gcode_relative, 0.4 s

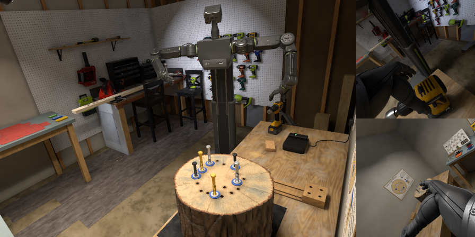R 470 -174 1255, 0 100 -2, 100 0 -5, 81, tips 14 -26 95, 20 110 92, 4 111 99, -13 107 95, -29 96 80. L 116 478 969, -16 7 -98, 38 92 0, 80, tips 12 7 104, 18 -85 105, 3 -86 105, -11 -86 102, -24 -85 87. Base. Camera 1845 493 1566, -82 -42 -38, -41 90 -12

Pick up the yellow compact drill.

T2 G91 G1 X-0.7 Y-0.5 Z-28.7
